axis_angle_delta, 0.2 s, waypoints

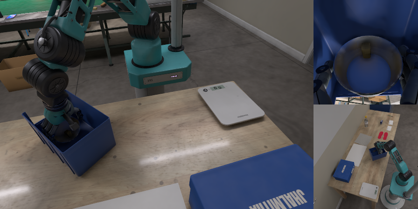R 391 -345 909, -22 -18 -96, 62 -78 0, 94, tips 0 -56 121, 19 54 123, 0 53 123, -19 53 123. Camera 869 -121 1360, -74 13 -66, 22 97 -5

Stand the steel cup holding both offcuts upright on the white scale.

position: 0.0 0.1 0.0; rotation: -0.62 0.78 0.01 9.6; gripper: 9.5; thumb: 0.0 -0.1 0.0; index: 0.0 0.0 0.0; middle: 0.0 0.0 0.0; ring: 0.0 0.0 0.0
